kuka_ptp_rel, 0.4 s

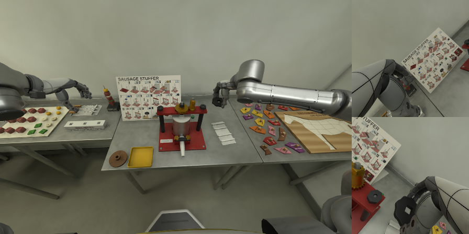R joints 61 73 -62 126 52 -69 68, 631 -264 239, 1 0 -100, 100 9 1, 64, tips 12 9 134, 25 89 135, 6 89 135, -12 47 60. L joints 50 105 -54 135 62 -38 51, 558 379 314, 17 -5 -98, -95 26 -17, 60, tips 12 -13 134, 25 -89 135, 7 -89 136, -11 -90 132. Torso joints 802. Base. Head -3 46. Camera 135 -4 642, 69 -4 -72, -5 -100 0

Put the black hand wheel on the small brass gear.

R: PTP_REL {A1 9.45, A2 -7.36, A3 0.07, A4 2.26, A5 3.42, A6 -12.32, A7 9.26}
R: GRIP(49.4)
L: PTP_REL {A1 -0.12, A2 -0.10, A3 -0.09, A4 -0.05, A5 -0.26, A6 0.08, A7 0.10}
SET_torso({t1 1.1})
